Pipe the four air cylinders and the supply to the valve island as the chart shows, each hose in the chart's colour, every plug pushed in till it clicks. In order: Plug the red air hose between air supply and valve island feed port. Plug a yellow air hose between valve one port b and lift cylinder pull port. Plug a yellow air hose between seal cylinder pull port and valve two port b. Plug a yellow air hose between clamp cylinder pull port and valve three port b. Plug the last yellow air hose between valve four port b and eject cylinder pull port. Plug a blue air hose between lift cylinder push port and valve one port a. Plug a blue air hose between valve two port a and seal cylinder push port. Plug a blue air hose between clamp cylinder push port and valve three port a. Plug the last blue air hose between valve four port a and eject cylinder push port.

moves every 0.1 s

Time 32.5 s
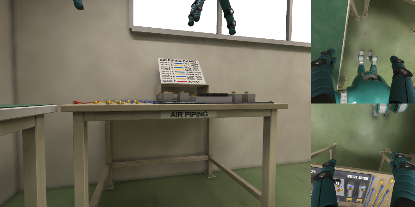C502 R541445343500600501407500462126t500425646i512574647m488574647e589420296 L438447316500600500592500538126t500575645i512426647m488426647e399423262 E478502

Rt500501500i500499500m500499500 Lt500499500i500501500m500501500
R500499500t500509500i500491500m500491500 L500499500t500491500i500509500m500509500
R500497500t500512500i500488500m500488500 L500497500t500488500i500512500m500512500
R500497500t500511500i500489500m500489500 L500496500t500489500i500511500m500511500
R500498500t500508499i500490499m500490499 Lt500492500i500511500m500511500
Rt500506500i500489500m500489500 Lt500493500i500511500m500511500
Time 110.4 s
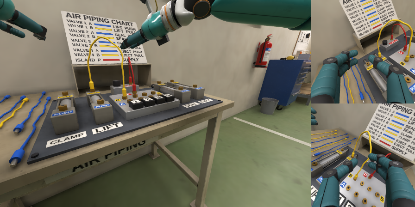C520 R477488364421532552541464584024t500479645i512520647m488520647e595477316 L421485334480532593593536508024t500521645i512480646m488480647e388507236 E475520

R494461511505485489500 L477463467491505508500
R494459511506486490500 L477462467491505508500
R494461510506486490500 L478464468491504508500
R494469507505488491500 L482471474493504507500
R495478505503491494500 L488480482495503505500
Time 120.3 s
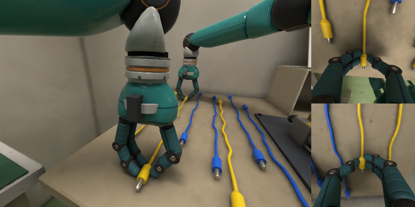C520 R535544395500600508407497537009t500485645i512510647m488511647e571476325 L494546291495600495593503463013t500517645i512489646m488486646e425486272 E475520

Rt500531483i500478488m500475487 Lt500489496i500507497m500508497
Lt500478490i500515493m500517493
Lt500472485i500522489m500522490
hold
Lm500522490
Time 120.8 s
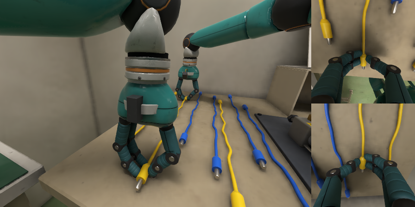C520 R535544394500600508407497537007t500486645i512510646m488511647e571476325 L494546291495600495593503463008t500514644i512490645m488488646e425486272 E475520

hold
hold
Lt500477488i500519491m500519491
Lt500487495i500509496m500509496
Lt500501500i500497500m500498500
Lt500505502i500492501m500494501
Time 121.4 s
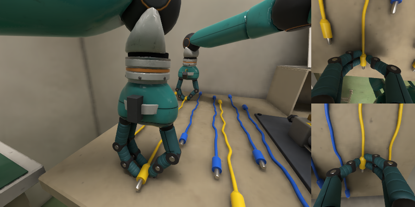C520 R535544394500600508407497537007t500486645i512510646m488511647e571476325 L494546291495600495593503463011t500515644i512488646m488486646e425486272 E475520

Lt500506501i500492501m500494500
Li500492501m500495500
Lt500506502i500494501m500498500
L500501500i500495501
Lt500503501i500497501
Lt500497499i500503499m500503499
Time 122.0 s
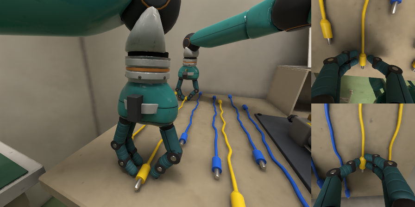C520 R535544394500600508407497537007t500486645i512510646m488511647e571476325 L494546291495600495593503463021t500518645i512480646m488481646e425486272 E475520

Lt500493497i500507498m500506498
Lt500491497i500509498m500507498
hold
Lt500500501i500500501m500501500
Lt500499500i500501500m500502499
